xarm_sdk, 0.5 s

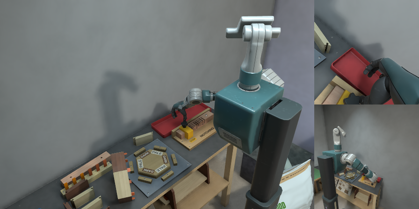R 538 -139 104, 0 0 -100, 100 3 0, 52, tips 8 12 124, 24 79 125, 6 79 125, -10 40 66, -22 39 60. Base. Camera -408 822 1186, 62 -52 -59, -67 -74 -5
arm.set_servo_cartesian([537.5, -138.8, 104.0, 179.9, 0.0, 92.0])
arm.set_gripper_position(462)
arm.move_thumb(7.7, 12.0, 124.0)
arm.move_index(23.9, 79.0, 125.5)
arm.move_middle(6.4, 79.4, 125.0)
arm.move_ring(-10.1, 40.2, 65.8)
arm.move_little(-21.7, 39.1, 59.5)
base.move(0.0, 0.0, 0.0)

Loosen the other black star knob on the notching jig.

arm.set_servo_cartesian([517.3, -114.2, 104.4, 180.3, 0.0, 83.7])
arm.set_gripper_position(417)
arm.move_thumb(17.6, 16.6, 124.5)
arm.move_index(23.8, 78.8, 124.8)
arm.move_middle(6.4, 79.4, 124.9)
arm.move_ring(-10.1, 40.0, 65.2)
arm.move_little(-21.5, 39.0, 59.6)
base.move(0.2, 0.1, 0.1)
